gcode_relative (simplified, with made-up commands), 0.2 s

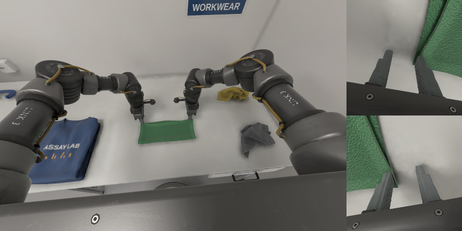R 575 -146 787, 0 0 -100, 100 1 0, 36. L 573 149 788, 0 0 -100, -100 -1 0, 36. Base. Head -5 55. Camera 122 -6 1450, 57 -5 -82, -9 -100 0

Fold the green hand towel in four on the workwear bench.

T1 G91 G1 X4.6 Y-0.4 Z6.3 A-0.3 B-1.6 C0.0 S37.5
T2 G91 G1 X4.8 Y0.1 Z6.0 A-0.1 B-1.3 C0.0 S37.8
